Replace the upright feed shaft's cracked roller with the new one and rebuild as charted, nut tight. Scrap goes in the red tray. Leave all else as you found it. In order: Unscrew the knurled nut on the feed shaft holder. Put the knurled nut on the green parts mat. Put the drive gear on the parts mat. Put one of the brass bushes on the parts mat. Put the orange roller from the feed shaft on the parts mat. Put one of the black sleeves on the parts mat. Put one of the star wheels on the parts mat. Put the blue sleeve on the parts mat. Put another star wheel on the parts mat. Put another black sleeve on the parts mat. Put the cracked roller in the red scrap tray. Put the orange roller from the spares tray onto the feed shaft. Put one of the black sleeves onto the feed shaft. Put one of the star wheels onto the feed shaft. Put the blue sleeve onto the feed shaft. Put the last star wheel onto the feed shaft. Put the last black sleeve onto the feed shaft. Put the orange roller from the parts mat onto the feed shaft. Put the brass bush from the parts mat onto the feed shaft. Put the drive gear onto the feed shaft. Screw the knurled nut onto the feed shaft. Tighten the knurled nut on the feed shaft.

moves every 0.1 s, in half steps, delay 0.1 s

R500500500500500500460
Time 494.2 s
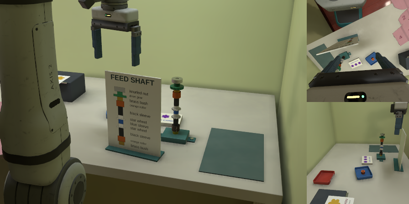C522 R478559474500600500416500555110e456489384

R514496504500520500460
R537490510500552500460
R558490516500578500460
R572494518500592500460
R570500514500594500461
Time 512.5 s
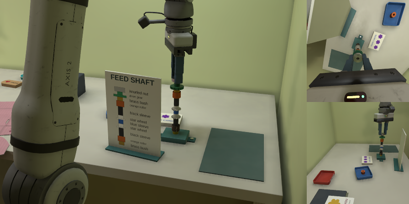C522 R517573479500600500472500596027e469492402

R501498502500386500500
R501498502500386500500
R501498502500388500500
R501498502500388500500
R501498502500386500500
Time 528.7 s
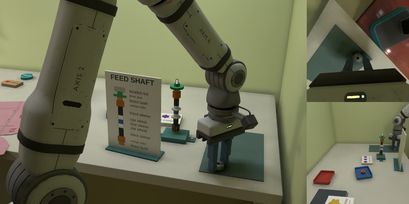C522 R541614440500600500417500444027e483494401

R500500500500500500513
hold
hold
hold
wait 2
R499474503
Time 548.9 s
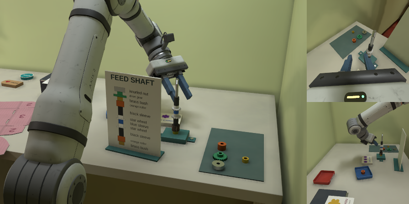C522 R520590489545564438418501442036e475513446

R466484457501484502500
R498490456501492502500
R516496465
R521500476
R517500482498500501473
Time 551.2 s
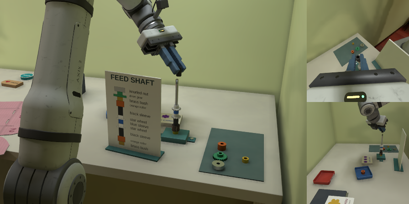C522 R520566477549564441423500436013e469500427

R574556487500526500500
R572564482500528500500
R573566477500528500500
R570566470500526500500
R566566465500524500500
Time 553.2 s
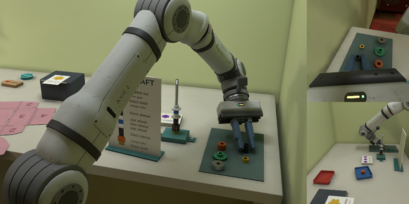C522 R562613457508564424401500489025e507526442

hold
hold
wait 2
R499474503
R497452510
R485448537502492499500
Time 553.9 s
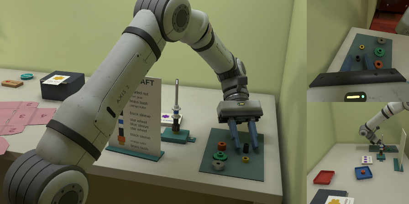C522 R562610457508564424401500489037e506525441

R474460566500482500500
R463470584500478500500
R456478587500478500500
R448480581500476500500
R436480573500474500500
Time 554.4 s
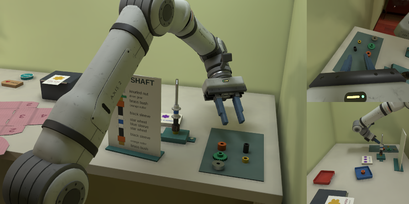C522 R554600474519565426403500475037e498524446

R427478559500472500500
R418478545500472500500
R410478529500474500500
R408480515500474500500
R408480502500476500500
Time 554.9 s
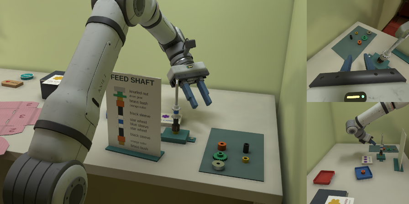C522 R534595489538564433413500451037e482518449

R410482491500478500500
R433484472501482502500
R460488459501486502500
R494492458500492500500
R516498465
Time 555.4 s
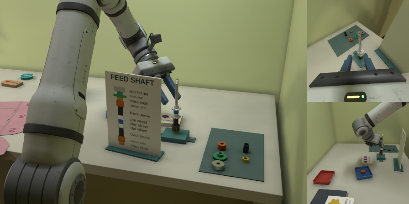C522 R514590484550564442424500435037e468507439

R521500474
R515500482501500502472
R509498490
hold
hold
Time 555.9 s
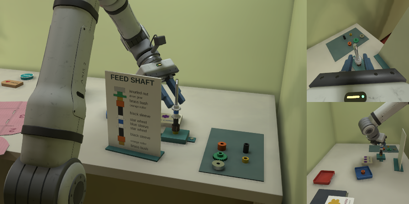C522 R518590478550565443425500434028e469504434

hold
hold
hold
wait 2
R500478500
R500456500
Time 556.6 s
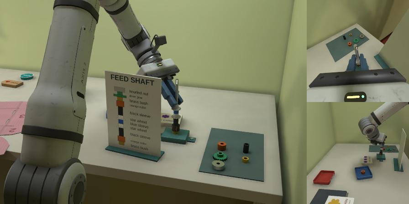C522 R518590478550565443425500434013e469504434

R499432498
R500420500
R500412500
R506418498499502498500
R528450495499514498500
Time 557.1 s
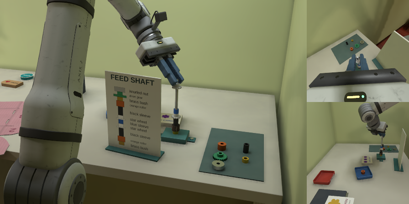C522 R518572478550565443425500434013e468500427

R552492491498524501500
R568534489498530501500
R570560489499532498500
R566576488500530500500
R562582489500528500500
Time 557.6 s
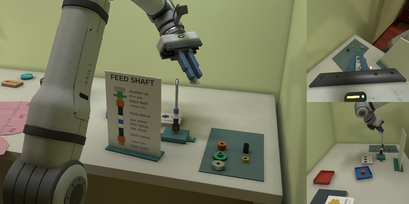C522 R531572475537564433413500452013e477505433

R556584491500526500500
R551586493502524499500
R546588493502522499500
R540584493500518500500
R528572495500512500500
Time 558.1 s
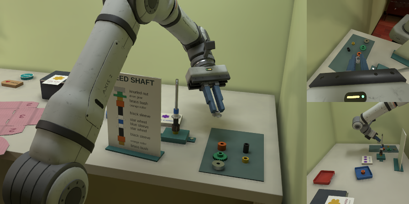C522 R546595473520564426403500474013e492518444

R514558497500508500500
R506546500
R504540501
R501522497
R499508498
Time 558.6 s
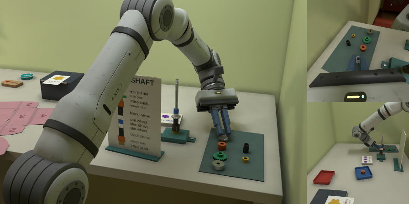C522 R551611473514564425402500481013e499527449

hold
hold
R500502500500500500524
hold
hold
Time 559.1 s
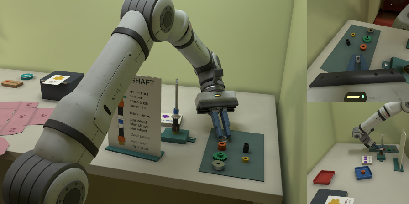C522 R550612473515564425402500481012e499527449

hold
hold
hold
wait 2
R496474501
R491452505500498500500
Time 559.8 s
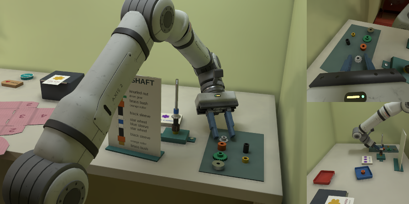C522 R551612473515564425402500481037e499527449

R469448521502488499500
R448458539500476500500
R431468551500468500500
R425476551500466500500
R421478546500464500500
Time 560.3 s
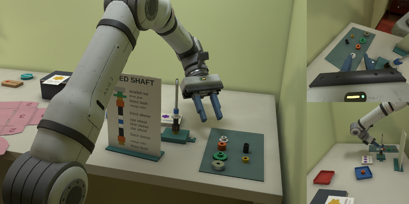C522 R540601480526565428406500466037e489520448

R418480539500464500500
R414478525500470500500
R415480510500476500500
R438484481500482500500
R469488458500486500500
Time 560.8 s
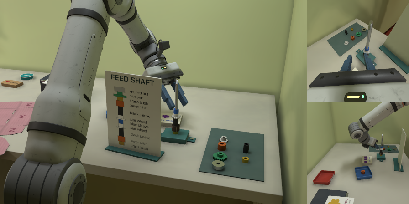C522 R518595488547564439420500440037e472512445

R500492456501492502500
R517498464
R521500476
R515500482500500500472
R509500489
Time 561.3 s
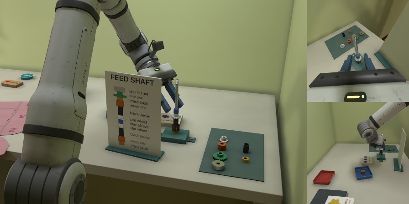C522 R517594479550565442425500434037e469506437

hold
hold
R500498500
hold
hold
hold
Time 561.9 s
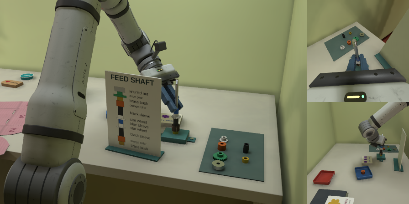C522 R518594477550565443425500434013e470505436

hold
R500476500
R500448500
R499424498
R499410498
R500402500
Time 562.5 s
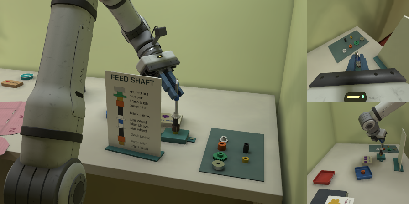C522 R518581477550565443425500434013e469502431

R504408499499502498500
R530448494499508498500
R556494489498516501500
R573534485498520501500
R575554485500520500500
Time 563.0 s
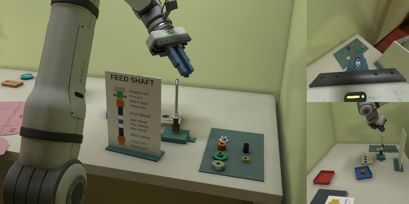C522 R526568476545565438420500440013e470501427

R573562485500522500500
R573566485500524500500
R571566486499524498500
R569566485499524498500
R569568485502524499500
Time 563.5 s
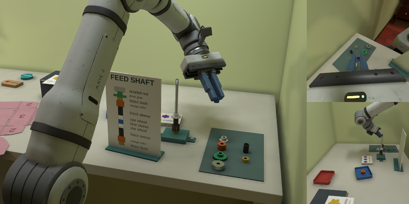C522 R546585472531564430409500460013e485510437

R569568487502522499500
R566566488500520500500
R557564489500520500500
R541558490500514500500
R525552493500506500500
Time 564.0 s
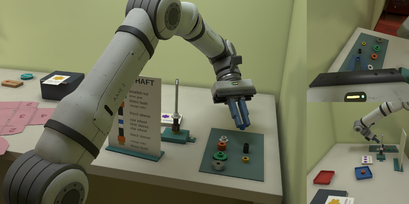C522 R563603469516564425402500479013e502525445

R512544498
R504536501
R500522500
hold
hold
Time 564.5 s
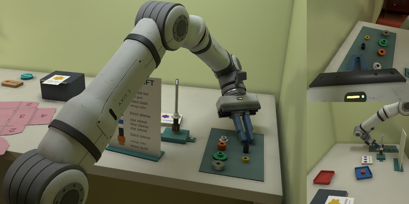C522 R565612468515564425402500480013e507531447

R500500500500502500524
hold
hold
hold
hold
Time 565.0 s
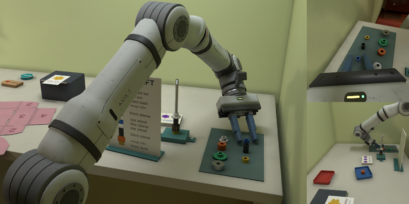C522 R565613468514564425402500481036e507532448

hold
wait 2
R498474501
R491450505500498500500
R465448521502490499500
R439460538500480500500
